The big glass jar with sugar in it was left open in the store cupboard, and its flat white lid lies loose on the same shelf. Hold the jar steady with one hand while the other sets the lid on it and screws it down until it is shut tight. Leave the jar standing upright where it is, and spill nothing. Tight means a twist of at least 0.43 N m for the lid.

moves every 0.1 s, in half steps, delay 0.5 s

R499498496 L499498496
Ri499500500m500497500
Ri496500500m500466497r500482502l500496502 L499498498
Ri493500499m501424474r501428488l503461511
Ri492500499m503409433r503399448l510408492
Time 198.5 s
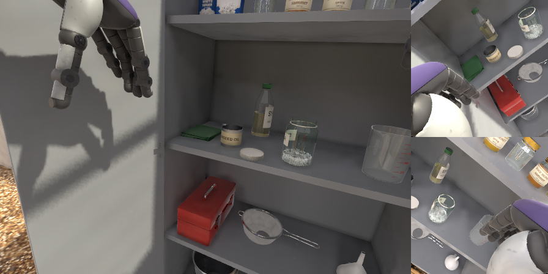C518 R584487333500600500543500590168t526482716i537682718m507683719r478684713l451681680e626460203 L452513363500600500457500410168t526518716i537318718m507317719r478316713l451319680e389536282

Ri494501499m503439428r504420408l513398442
Rm503477452r504466429l508440422
Ri499500500r501495469l502487443
Rm500499490l500501480
Rm500500493r500500496l501500496
Rt500502500i500493502m500500495r500501493l501502495 Lt500499500i500501500m500502500r500502500l500501501
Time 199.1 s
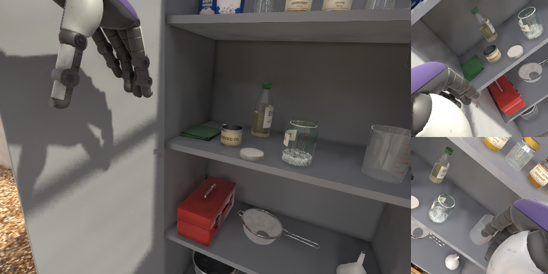C518 R584487333500600499543501590133t526481716i529682718m508599685r479603693l455626690e626459203 L452513363500600500457500410168t526518716i537318718m507317719r478316713l451319680e389535282

R487506506506504507500t500510501i500483502 L504504501503502497500t500491501i500510501m500510500r500510500l500507504e487502518
R474516518517508514500t500514501i500483501 L512512505505508494500t500487501i500515501m500512500r500512500l500508504e459508531
R459526531524510524500t500515501i500488500 L520520511508512491500t500485501i500513500m500512500r500512500l501507504e437514535
R448530538529512535500t500514500i500488500 L525522514509514489500t500487500i500511500m500512500r500512500l501506503e424514532
R439534541529514544500t500513500i500487500 L529526513512514484500t500488500i500512500m500512500r500512500l500507503e414514527
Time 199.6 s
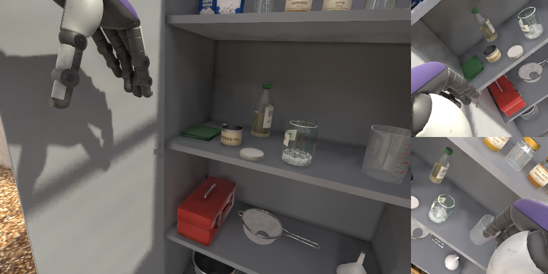C518 R584487333500600500543500590122t526481716i526683717m511576632r482569622l463566609e626460203 L452513363500600500457500410168t526518716i537318718m507317719r478316713l451319680e389535282

R436536539528514548500t500513500i500488500 L532528511513516482500t500495500i500505500m500511500r500511500l500510504e405514523
R434540540526512553500t500513500i500494500 L532530509513516480500t500495500i500505500m500505500r500505500l500508503e398510521
R439542541521512558500t500501500i500498500 L532526509512514478500t500498500i500501500m500499500r500503500l500505502e394504522
R445546541517512560500t500508500i500489500m500500497r500500497l500500498 L531526508514512477500t500492500i500504500m500501500l500502501e392498521
R452550541513510561500t500504500i500497500m500499500r500500499l500499500 L531528506514512477500t500499500i500501500m500501500e393496520
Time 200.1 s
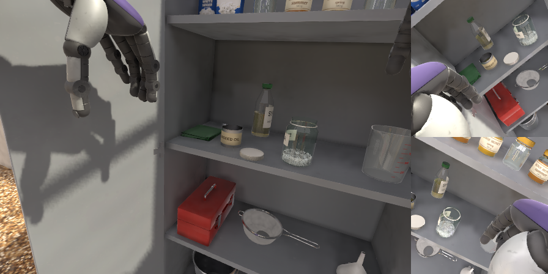C518 R575492341483597515549496587090t527501718i527659719m511576630r483570616l463569604e624467197 L456516366505600504450506413138t527500718i537337719m507334719r478333713l452330686e376538287

R456552542512510563500t500510500i500492500m500500499r500500499l500500499 L528526504514512475500m500503500e406496504
R463554544510510564500t499500500i500504500m500500502r500500502l501500501 L526524505516510475500e422498483
R469554544510512564500t500498500r500500501 L526522503515510473500e435498471
R476550547510514562500m500500501 L523520502515508473500e444498466
R480548547510516562500 L520520503515506473500
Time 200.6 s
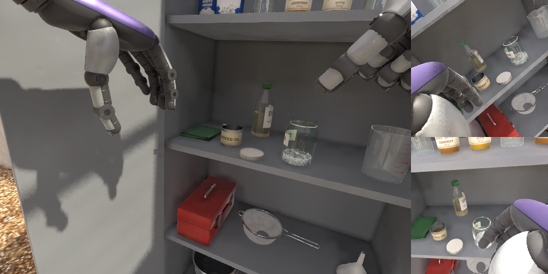C518 R556502354442573535558508581069t526515718i527645719m511576629r483570615l463569603e614485187 L467524370520597514441523423120t527490718i537345719m507342719r478344713l451340690e350540292

R482544551510518562500e397592538 L518518503515504473500
R482540551508520562500e380596545 L517516501515504473500
R482536551508522562500e389580547 L515516500515502473500
R484532553507526560500e408558548 L510516499515500473500
R486530552507528558500e408550548 L508512500515498473500
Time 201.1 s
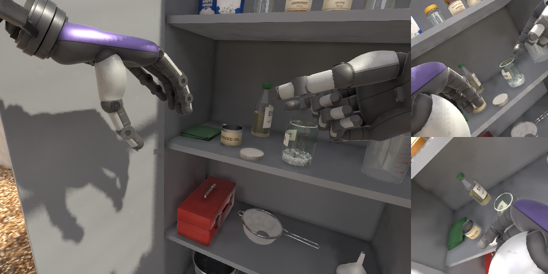C518 R544513368413525542549534580065t526519718i527645719m511576630r483570615l463568604e598505186 L476530373540589523439544434119t527491718i537346719m507345719r478344713l452341690e329540287

R488524545504528557500e405546546 L506508500514498475500
R486522537499526554500e394544543 L506508498510498478500
R485516534497526553500e381540541 L503508497508496479500
R482510530496526557500e376534540 L503508497508494477500
R480506525495526562500e383526536 L503506497507494475500
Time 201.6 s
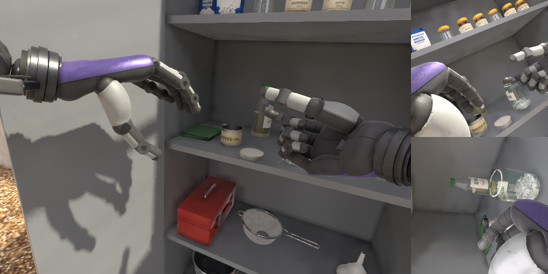C518 R541518382418475552535550579065t526519718i527645719m511576630r483570615l463568604e571527193 L482533374558576531448563442119t527491718i537346719m507345719r478344713l452341690e319539275

R480504518491524563500e406516529 L503506497507494475500
R482502516487520564500 L499506498505494476500
R482502516485514565500 L501506498503494476500
R482504516483510565500 L501506498502492477500
R482508518481506564500 L501506498500492477500e562506484
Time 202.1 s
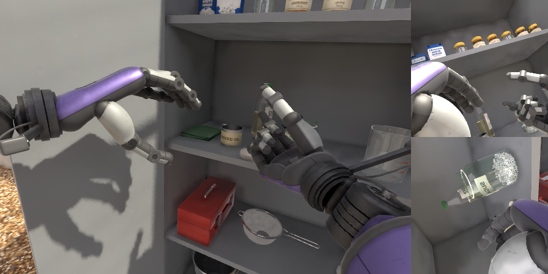C518 R540522394454439564522562575065t526519718i527645719m511576630r483570615l463568604e539539200 L485534375572557540465579450119t527491718i537346719m507345719r478344713l452341690e321539259

R482512518480502562500 L501506498500492477500
R481518522480496560500 L502506499497492476500
R483520526480494560500e591470561 L504506499495492476500e554506507
R486524529477492559500e588466568 L504506499496494480500e538506522
R484526532477492557500e593460575 L504504501498494486500e529508529
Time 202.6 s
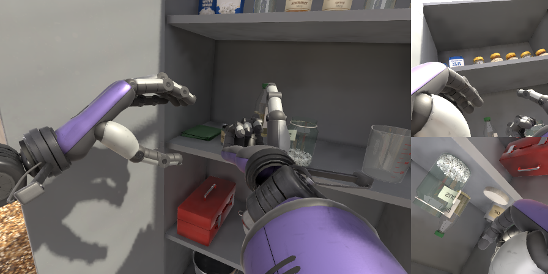C518 R540523400507434575493574566065t526519718i527645719m511576630r483570615l463568604e525541201 L485533376582534547489589455119t527491718i537346719m507345719r478344713l452341690e332540246

R491528532474494555500e592454580 L504502501497496490500
R497530532472494556500e587450583 L504502499496498495500e516506527
R501532533471496556500 Le508506527
R505532532469498557500
R511528532466500556500
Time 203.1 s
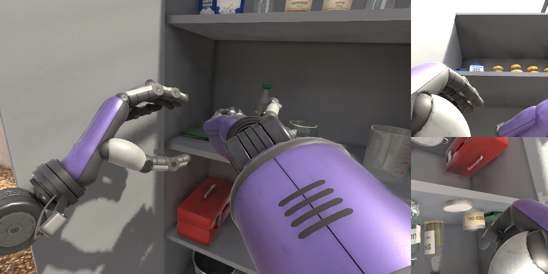C518 R537531408542469585446567551066t527519718i527645719m511576630r483570615l463568604e542537210 L486534376583512554516588455119t527491718i537346719m507345719r478344713l452341690e343540241

R519524528464504554500 L499498498500502500500
R522520525464506554500
R518514520465506552500
R519504515467508545500e511454580
R515498510473508535500
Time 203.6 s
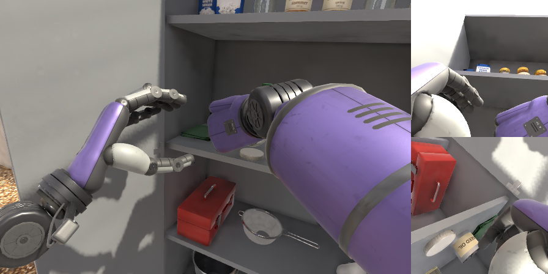C518 R536545416546517587416541536066t527519718i527645719m511576630r483570615l463568604e557528225 L486535376583509556522586454119t527491718i537346719m507345719r478344713l452341690e345540242

R510496505480506525500
R505496503488506516500
R502496501494504508500
hold
R499496498
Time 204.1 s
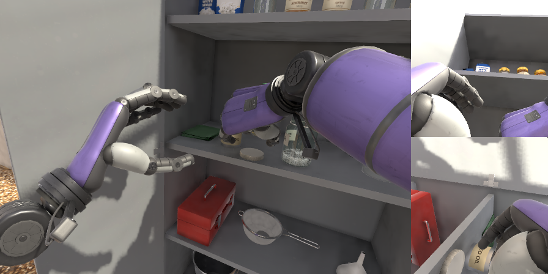C518 R539554421533560573406511534066t527519718i527645719m511576630r483570615l463568604e566517243 L486535377583509555522586454119t527491718i537346719m507345719r478344713l452341690e344540243

hold
hold
hold
R501496496 L499498496
hold
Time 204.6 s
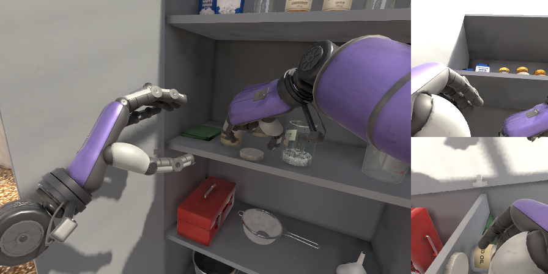C518 R541555422524575562407499537066t527519718i527645719m511576630r483570615l463568604e567513249 L486535376583509555522586454119t527491718i537346719m507345719r478344713l452341690e344540243

hold
L499498496
hold
hold
R500498500
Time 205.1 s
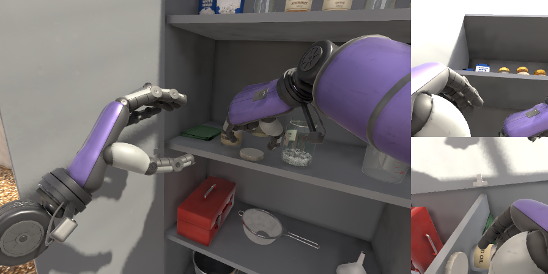C518 R541554421524574562407500537066t527519718i527645719m511576630r483570615l463568604e567513249 L486535376583509555522586454119t527491718i537346719m507345719r478344713l452341690e344540243

R501502502
R503504503
R504504505
R504504505
R503504503
R501504504
R501502504
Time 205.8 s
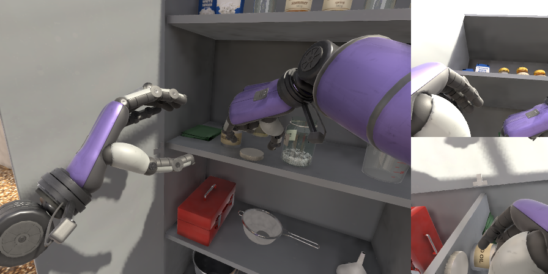C518 R541555422524574562407500537066t527519718i527645719m511576630r483570615l463568604e567513249 L486534376583509555522586454119t527491718i537346719m507345719r478344713l452341690e344540242

R500504500
R499506498
R499510496
R499508498
R498508499
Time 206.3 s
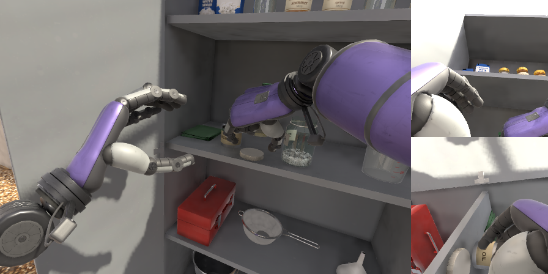C518 R542557423524575562407500537066t527519718i527645719m511576630r483570615l463568604e566512250 L486535376583509555522586454119t527491718i537346719m507345719r478344713l452341690e344540242

R498508499
R499508496
R499504496
R499504496
R499506498
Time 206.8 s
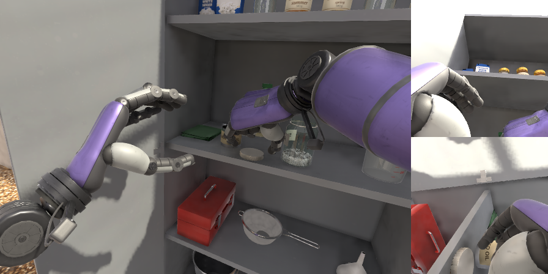C518 R543559424524575562407500537066t527519718i527645719m511576630r483570615l463568604e566513250 L486534376583509555522586454119t527491718i537346719m507345719r478344713l452341690e344540242

R499506498
R499504498
R497504497
R497504497
R498504499
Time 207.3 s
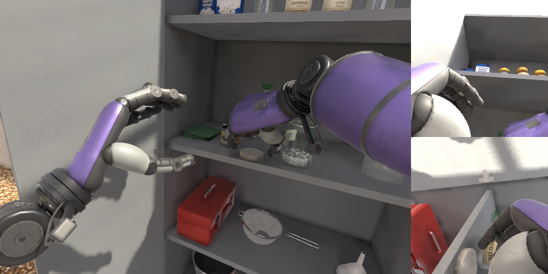C518 R542562424524574562407499537066t527519718i527645719m511576630r483570615l463568604e565513250 L486534376583509555522586454119t527491718i537346719m507345719r478344713l452341690e344540242

R499504498
R499504496
R499496496 L499498498
hold
hold
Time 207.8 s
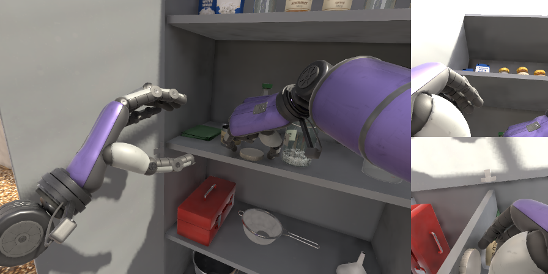C518 R542564424524574562407499537066t527519718i527645719m511576630r483570615l463568604e565514250 L486534376583509555522586454119t527491718i537346719m507345719r478344713l452341690e344540242

hold
hold
hold
Rt500505500i500497500
Rt500506500i500495500
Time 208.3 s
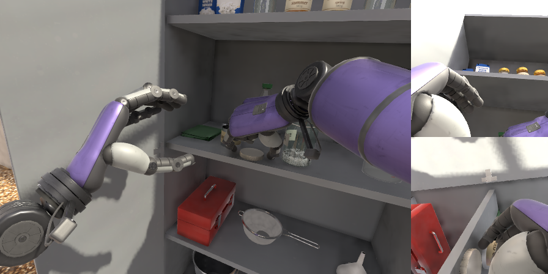C518 R542564424524574562407500537066t526519718i527645719m511576630r483570615l463568604e565514250 L486534376583509555522586454119t527491718i537346719m507345719r478344713l452341690e344540242

Rt500506500i500495500
Rt500504500i500495500
Rt500504500i500495500
Ri500495500
Rt500504500i500495500
Rt500504500i500495500
Rt500504500i499495500
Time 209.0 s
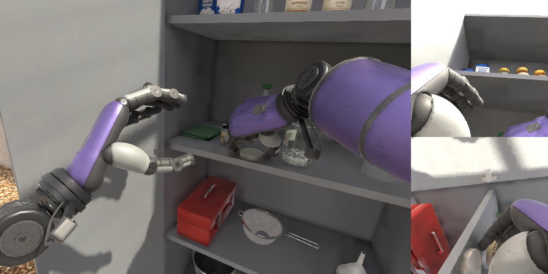C518 R542564424524574562407500537058t526524718i527640719m511576630r483570615l463568604e565514250 L486534376583509555522586454119t527491718i537346719m507345719r478344713l452341690e344540242

Ri500497500
Rt501513498i501487498m500500496r500501496l500501497
Rt502523496i503478496m500499494r500500495l501500495
R499494498t502526496i503474495m500499494r500500495l501501496 L502498499
R499468498t502528496i503472495m500500494r500500495l501501496 L524502510493500498500e529508535
R499436498500502500500m500500494r500501495l501501496 L550510523484500494500e546510551
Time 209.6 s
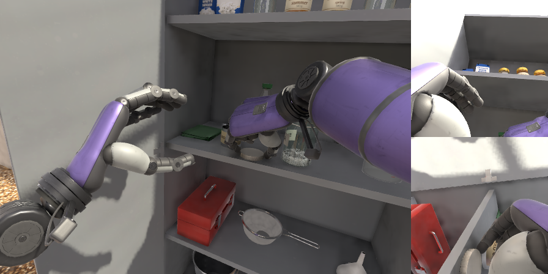C518 R542564424524574562407500537049t526529718i527633720m511576630r483570615l463568604e565514250 L486534376583509555522586454119t527491718i537346719m507345719r478344713l452341690e344540242

R498406499499504498500t502528495m500500495r500501495l501501496 L574514533477502494500e564510563
R498394499m500500495r500501495l500501496 L586516538473502493500e575506566
R502386499498504501500m501500495r499501495l500501496 L591516540471502494500e583502563
R510390497m501501495r499501495l500501496 L591518540470502496500e587498562
R533402492498502501500 L591518540470502496500e588494560
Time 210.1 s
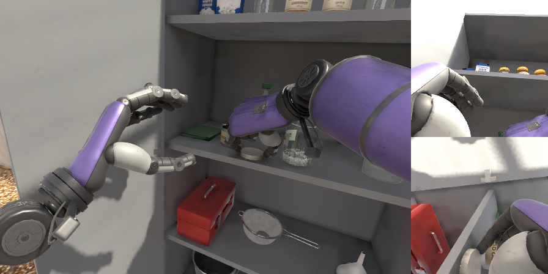C518 R542562424524574562407500537045t526531718i527630719m511575622r483570609l463570598e565513250 L488535377583509555523585452119t527491718i537346719m507345719r478344713l452341690e345541244

R561420489498502501500m500502497r500502498l500502498 L591516540470502496500e592490559
R587452485500504500500 L591516540470502498500e594484560
R603482483m499502498r499503499 L593514540470502498500e596480564
R601500481498504501500 L591516540470500498500e595474568
R593502483 L591516540472500498500e593470575
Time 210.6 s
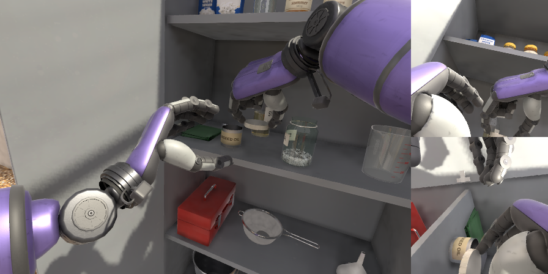C518 R543535424527574562408500540045t526531718i527630719m512576613r483571601l462572591e570508254 L511540388585514550529568432119t527491718i537346719m507345719r478344713l452341690e362542258

R573502485500504500500 L591514540477502498500e587462591
R555500488 L589512543481502499500e582456610
R529500492 L584510540488500503500e576446619
R512498497 L578510538e576438618
L575506535498502507500e580426612
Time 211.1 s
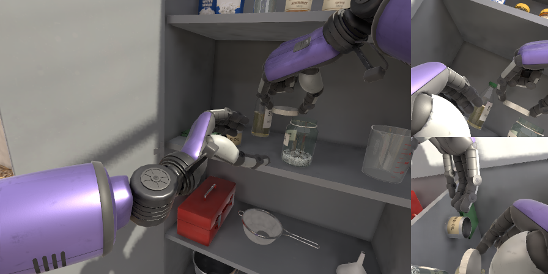C518 R565524420528574561409500542047t526531718i527630719m511579610r482574599l462574589e581501250 L537546399588520544532544416119t527491718i537346719m507345719r478344713l452341690e382538274

L573504535e588414602
L565500531e590410582
L551500525e582416560
L528498517e561436539
L507494508
